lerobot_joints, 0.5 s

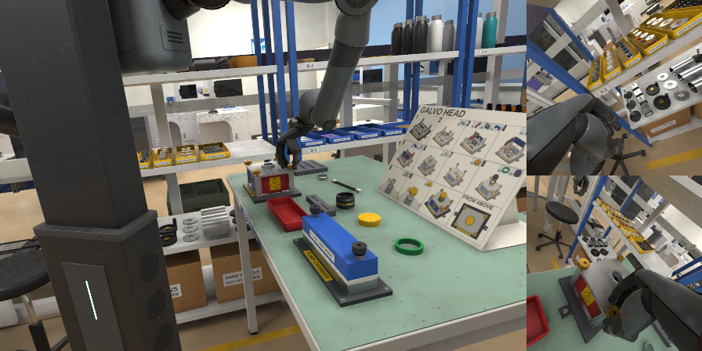R joints 40 81 -95 100 -21 11 75, 430 -271 108, 1 -1 -100, 53 85 0, 27, tips 18 25 123, 25 68 124, 6 69 124, -13 40 67. L joints -39 49 -24 121 -19 -59 96, 300 375 88, 0 -1 -100, -71 -70 1, 12, tips 16 -32 123, 25 -61 124, 6 -61 125, -13 -40 67. Torso joints 860. Base. Camera -589 -522 377, 91 31 -28, 30 -95 -8
{"right_j1.pos": 40.5, "right_j2.pos": 81.4, "right_j3.pos": -94.9, "right_j4.pos": 99.8, "right_j5.pos": -21.1, "right_j6.pos": 11.3, "right_j7.pos": 74.9, "right_grip.pos": 28, "right_thumb_x.pos": 17.5, "right_thumb_y.pos": 24.8, "right_thumb_z.pos": 123.5, "right_index_x.pos": 25.5, "right_index_y.pos": 68.3, "right_index_z.pos": 124.4, "right_middle_x.pos": 5.6, "right_middle_y.pos": 68.7, "right_middle_z.pos": 124.5, "right_ring_x.pos": -13.1, "right_ring_y.pos": 40.1, "right_ring_z.pos": 66.7, "left_j1.pos": -39.4, "left_j2.pos": 49.4, "left_j3.pos": -23.6, "left_j4.pos": 120.6, "left_j5.pos": -18.9, "left_j6.pos": -58.8, "left_j7.pos": 96.2, "left_grip.pos": 13, "left_thumb_x.pos": 16.4, "left_thumb_y.pos": -32.2, "left_thumb_z.pos": 123.2, "left_index_x.pos": 24.8, "left_index_y.pos": -61.1, "left_index_z.pos": 124.1, "left_middle_x.pos": 5.6, "left_middle_y.pos": -61.0, "left_middle_z.pos": 124.5, "left_ring_x.pos": -13.1, "left_ring_y.pos": -39.8, "left_ring_z.pos": 66.5, "t1.pos": 860.4, "forward.pos": 0.0, "left.pos": 0.0, "turn_left.pos": 0.0}

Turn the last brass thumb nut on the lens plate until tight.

{"right_j1.pos": 55.9, "right_j2.pos": 65.5, "right_j3.pos": -101.8, "right_j4.pos": 73.7, "right_j5.pos": -41.5, "right_j6.pos": 60.1, "right_j7.pos": 46.1, "right_grip.pos": 28, "right_thumb_x.pos": 16.5, "right_thumb_y.pos": 25.0, "right_thumb_z.pos": 123.5, "right_index_x.pos": 25.2, "right_index_y.pos": 67.6, "right_index_z.pos": 124.4, "right_middle_x.pos": 5.6, "right_middle_y.pos": 67.9, "right_middle_z.pos": 124.3, "right_ring_x.pos": -13.1, "right_ring_y.pos": 40.1, "right_ring_z.pos": 66.8, "left_j1.pos": -39.4, "left_j2.pos": 49.4, "left_j3.pos": -23.5, "left_j4.pos": 120.6, "left_j5.pos": -18.9, "left_j6.pos": -58.8, "left_j7.pos": 96.2, "left_grip.pos": 13, "left_thumb_x.pos": 16.4, "left_thumb_y.pos": -32.3, "left_thumb_z.pos": 123.2, "left_index_x.pos": 24.6, "left_index_y.pos": -61.2, "left_index_z.pos": 124.1, "left_middle_x.pos": 5.6, "left_middle_y.pos": -61.1, "left_middle_z.pos": 124.5, "left_ring_x.pos": -13.2, "left_ring_y.pos": -39.8, "left_ring_z.pos": 66.6, "t1.pos": 860.4, "forward.pos": 0.0, "left.pos": 0.0, "turn_left.pos": 0.0}
